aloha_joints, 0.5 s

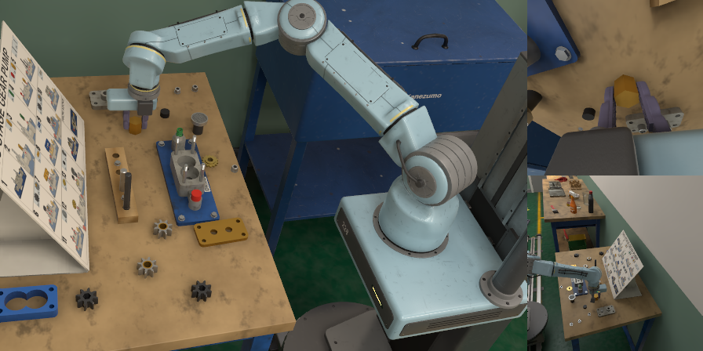R joints -117 -71 -120 71 -85 83 -113, 574 -382 22, 0 0 -100, 100 -6 0, 28. Torso joints 525. Camera 821 788 1071, -32 -65 -69, -94 28 17
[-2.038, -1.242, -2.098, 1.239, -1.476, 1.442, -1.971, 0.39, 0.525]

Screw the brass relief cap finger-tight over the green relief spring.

[-2.033, -1.218, -2.091, 1.246, -1.467, 1.460, -1.989, 0.00, 0.525]
